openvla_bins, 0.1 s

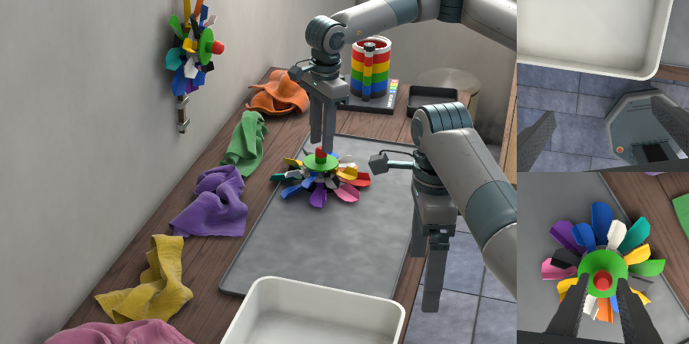R 143 -68 1956, 0 86 51, -49 -44 75, 37. L 258 162 1342, 0 86 51, 3 -51 86, 128. Camera 1048, 0 -86 -51

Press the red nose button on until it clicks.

128 131 130 128 128 128 74 128 128 128 128 128 128 255
